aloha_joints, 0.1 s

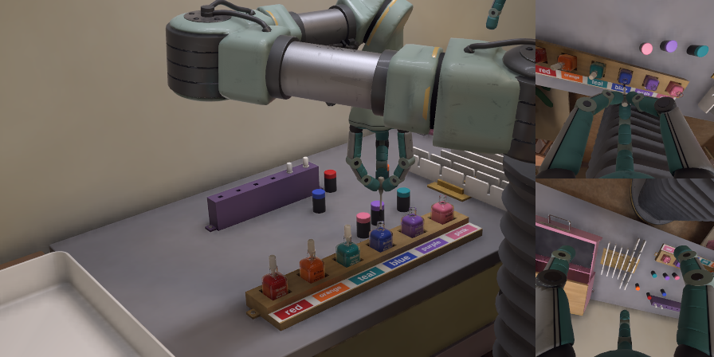R joints 109 32 -80 106 -116 131 120, 433 -130 300, 0 0 -100, 0 100 0, 142, tips 0 -82 147, 71 41 147, -71 41 147. L joints 98 48 -96 130 -119 105 14, 379 199 132, 0 0 -100, 83 -56 0, 6, tips 0 11 146, 9 -5 146, -9 -5 146. Torso joints 305. Base. Camera -531 749 616, 85 -34 -41, -40 -91 -6
[1.708, 0.841, -1.669, 2.267, -2.075, 1.831, 0.249, 0.04, 0.000, 0.011, 0.146, 0.009, -0.005, 0.146, -0.009, -0.005, 0.146, 1.898, 0.561, -1.393, 1.853, -2.033, 2.293, 2.101, 1.00, 0.000, -0.082, 0.147, 0.071, 0.041, 0.147, -0.071, 0.041, 0.147, 0.305, 0.000, 0.000, 0.000]

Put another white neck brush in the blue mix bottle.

[1.703, 0.837, -1.671, 2.262, -2.080, 1.828, 0.250, 0.00, 0.000, 0.004, 0.143, 0.001, -0.001, 0.141, -0.001, 0.000, 0.141, 1.898, 0.561, -1.393, 1.852, -2.033, 2.293, 2.101, 1.00, 0.000, -0.082, 0.147, 0.071, 0.041, 0.147, -0.071, 0.041, 0.147, 0.305, 0.000, 0.000, 0.000]
